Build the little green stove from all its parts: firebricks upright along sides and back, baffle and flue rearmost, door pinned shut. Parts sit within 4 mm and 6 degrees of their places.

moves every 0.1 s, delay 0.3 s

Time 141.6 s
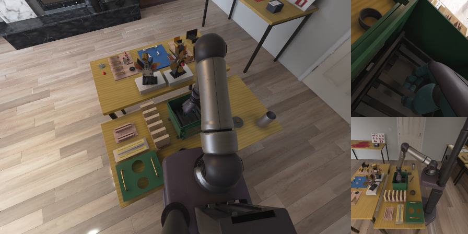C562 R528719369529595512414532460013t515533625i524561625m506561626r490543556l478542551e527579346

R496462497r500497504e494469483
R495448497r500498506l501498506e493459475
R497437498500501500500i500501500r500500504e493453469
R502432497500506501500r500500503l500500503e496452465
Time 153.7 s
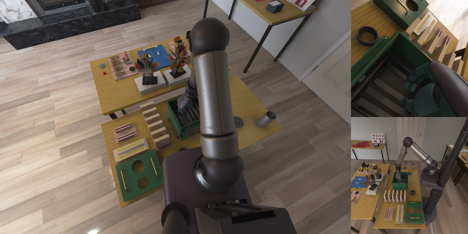C562 R519698365529595514416532456019t514529625i523564625m506564625r490540562l478539556e522563336

Rr500500502
Rr500500502
Rl500500501
hold
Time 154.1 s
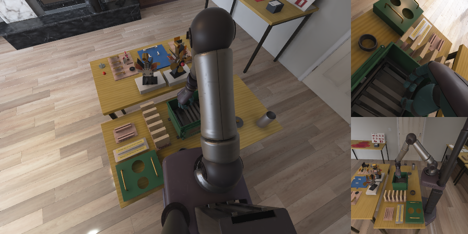C562 R519685365528595514416532455019t514529625i523564625m506564625r490540565l479539558e521554328

hold
hold
hold
hold
R502500499
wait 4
B501496500
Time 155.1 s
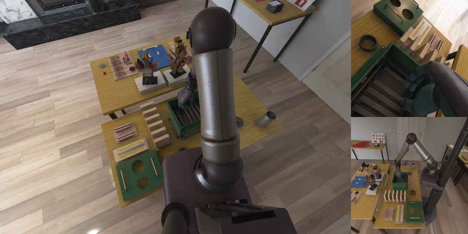C562 R519685365529595513416532455019t514529625i523564625m506564625r490540566l479539559e521553327

B504486500
B508470500
B512456499
B515446499
R502499500 B516443499
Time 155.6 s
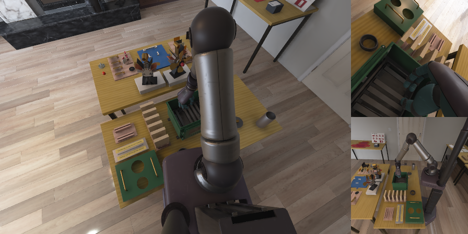C562 R520685365529595514416532456019t514529625i523564625m506564625r490540566l479539559e522553328

B515446499
B513455499
B509468500
B505484500
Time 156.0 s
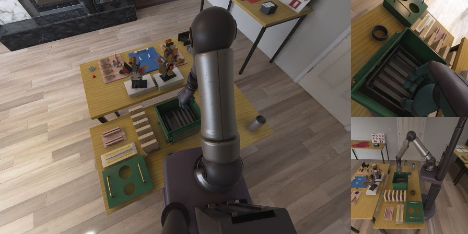C562 R520685365528595513416531456019t514529625i523564625m506564625r490540566l479539559e521553327

hold
hold
hold
hold
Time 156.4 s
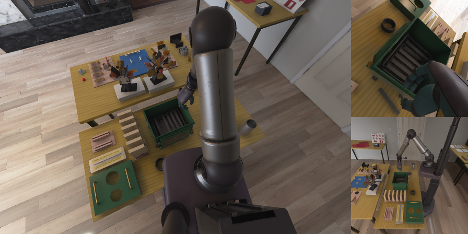C562 R519685365528595513416531455020t514529625i523564625m506564625r490540566l479539559e519553326

hold
hold
hold
hold
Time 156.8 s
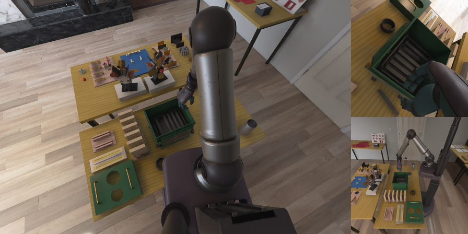C562 R520685365529595513416532455020t514529625i523564625m506564625r490540566l479539559e521553327

R511497499499502502500i500501500m500501500
R524496500498505504500
R543498503498508507500
R556504507497510509500
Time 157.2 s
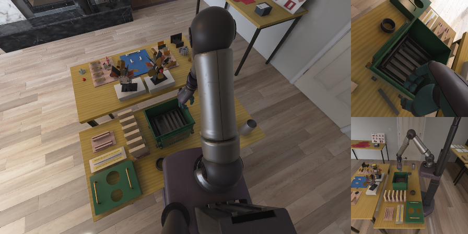C562 R520685365528595513416531456020t514529625i523564625m506564625r490540566l479539559e521553327

R557513514497512511500
R546521521496514513500
R518527530496515514500e537539530
R490530536497514514500e525542529
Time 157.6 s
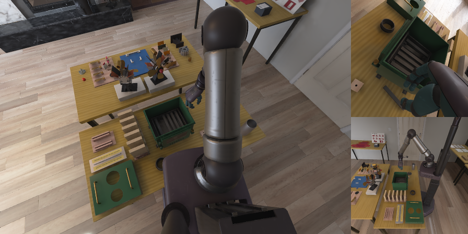C562 R534686367521597508410523463020t514529625i523565625m506565625r490540566l479539559e531556331

R466531537498513512500e512540526
R456531533499511510500
R462537524499509508500
R473545514500506506500
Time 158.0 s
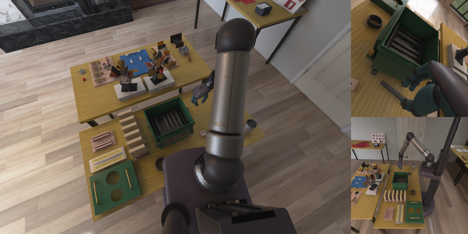C562 R534694377508600501403508477020t514529625i523565625m506565625r490540566l479539559e540568340

R486557506
R494566502
R498571500e509561519
R500569499e509560515
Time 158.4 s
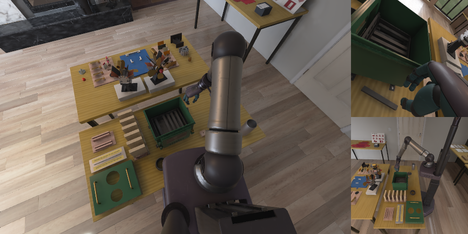C562 R524708383501600500401500485020t514529625i523565625m506565625r490540566l479539559e541581347

R501558499e507553511
R501544498e506542507
R500527499e503525503
hold
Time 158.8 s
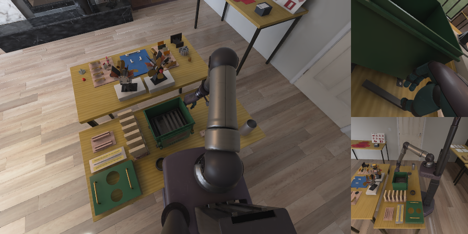C562 R524727383500600500401500485020t514529625i523565625m506565625r490540566l479539559e542595352

hold
R500501499
hold
hold
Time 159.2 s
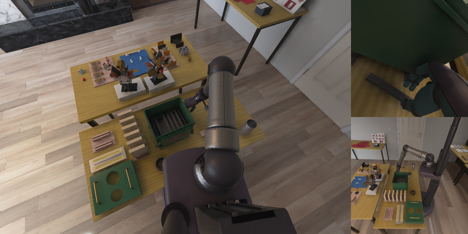C562 R524736383500600500401500485020t514529625i523565625m506565625r490540566l479539559e544605353

R500506499500501500500
R500512498
R500517498
R501518499
R501513499
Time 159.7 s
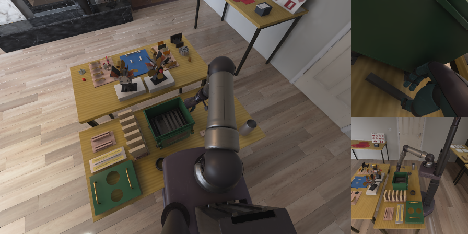C562 R524736383500600500401500485020t514529625i523565625m506565625r490540566l479539559e544606353

hold
hold
hold
hold
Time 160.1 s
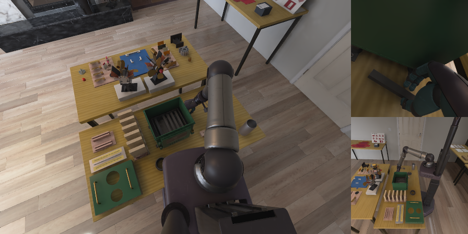C562 R524742383500600500401500486020t514529625i523565625m506565625r490540566l479539559e544611354

Rt501506500i500496500m500495500
hold
Rt500506500i500496500m500495500
Rt500500499i500495500m500499500
Rt500503499i500499500m500498499
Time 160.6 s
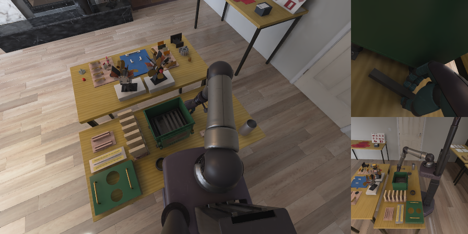C562 R524742383500600500401500486016t515532625i523563625m506563626r490540566l479539559e544611354

Rt501510497i499497499m500495498r500500499l500500499
Rt502519494i499495497m500492496r500500497l501500497
Rt502522492i499492497m499490496
R500498499i499491497r500500497l501501497
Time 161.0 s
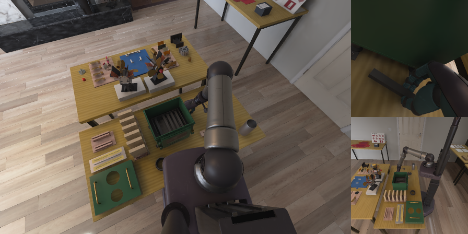C562 R524742383500600500401500486013t515533625i524560626m506561626r490540566l479539559e544611354

R500490499m499490496r500500497l501501497
R500479500t502519493
R500461500r500500497l500500498
R500445500e497452494
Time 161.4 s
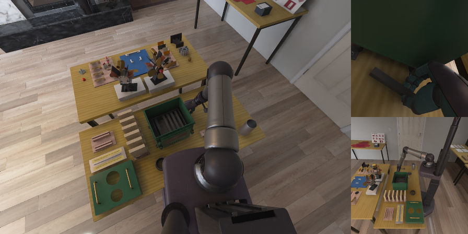C562 R524742383500600500401500486010t515535624i524561625m506560626r490540562l479540555e544611354

R500433499r500501497l500500498e496442490
R500426499e495438486
R500423498e493437482
R500423499r500501498l500501499e492439479
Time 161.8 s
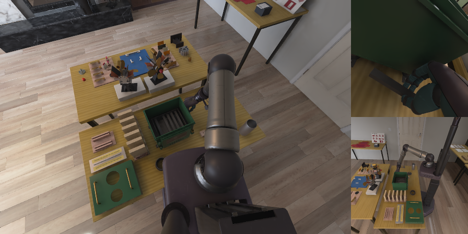C562 R524731383500600500401500486010t515535624i524561625m506560625r490540559l479540553e543603353

R499423498499499500500e490442476
R496425496499498500500e488446474
R484433487499496500500r499501499l500501499e484450472
R470443478500493500500
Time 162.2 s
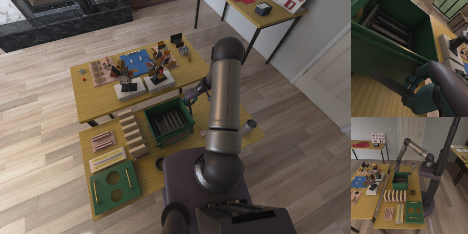C562 R524708383500600501401500486010t515535624i524561625m506560625r490541557l479540552e542583348

R456456468500491500500
R447466462500491500500
R441477458499491500500
R439485457499491500500
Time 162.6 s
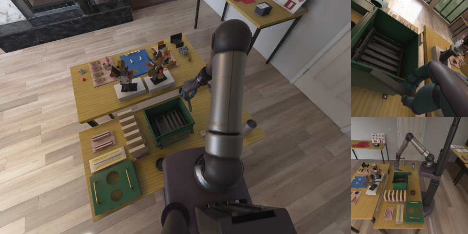C562 R518687380500600500402500481010t515535624i524561625m506560625r490542556l478542551e537566339

R438494456499490500500e475486485
R439501456500490500500
R442512458500490501500
R447524461500490501500
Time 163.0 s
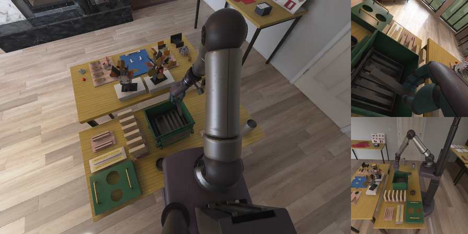C562 R498680365500600500405500470010t515535624i524561625m506560625r490542556l478542551e527555330

R461540471499492501500
R476554481500494500500
R490563491e493549536
R498565496e499553536
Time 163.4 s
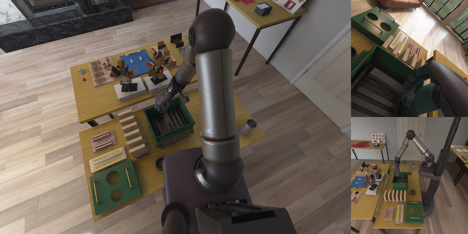C562 R483685355500600500408500461010t515535624i524561625m506560625r490542556l478542551e521555329

R500556498
R501543498
R501526498
hold
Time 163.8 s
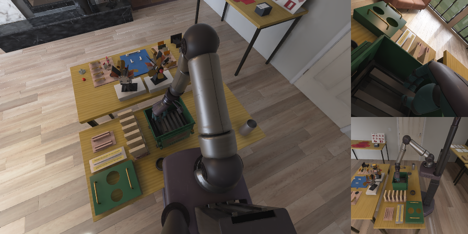C562 R478704351500600500409500458010t515535624i524561625m506560625r490542556l478542551e517568338

hold
R501500500
hold
hold
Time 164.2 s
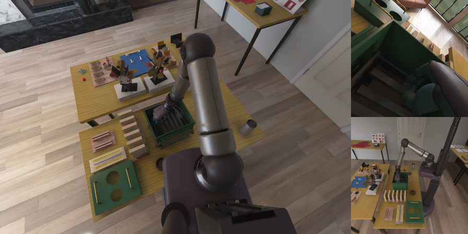C562 R478713351500600500409500458010t515535624i524561625m506560625r490542556l478542551e518577344

R502500500498499500500
R502503500496498499500
R502506500
R502509500497498499500
R502511500498499499500
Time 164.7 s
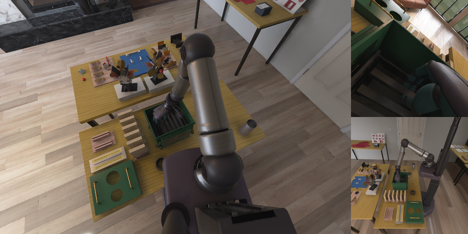C562 R478713351500600499409500458010t515535624i524561625m506560625r490542556l478542551e517578344

R502511500
R501508499t501519493i498490496r500501500
hold
hold
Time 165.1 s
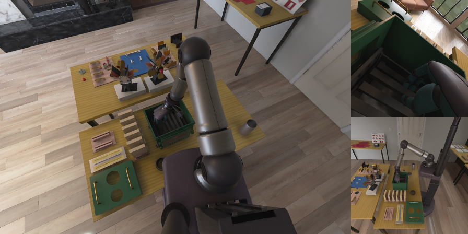C562 R479716351501600496410500456010t515535624i524561625m506560625r490542556l478542551e515581345

hold
hold
hold
hold
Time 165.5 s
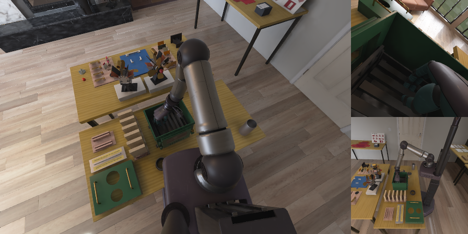C562 R479718351502600496410500456010t515535624i523560625m506560625r490543556l478542551e515583346

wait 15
Rt500519493
hold
hold
hold
hold
hold
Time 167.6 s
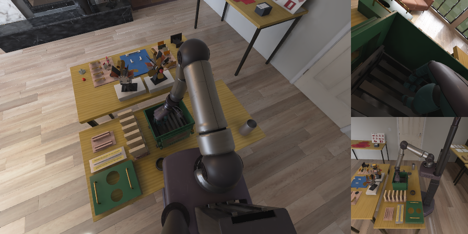C562 R479718351501600496410499456010t515535624i523560625m506560625r490543556l478542551e515583346

hold
Rt500512496i499494498m500494497
Rt500503499i500499499m500499499
Rt500499500i500502500m500502500
R501498499t500497500i500504500m500504500
R501493500
R500485499
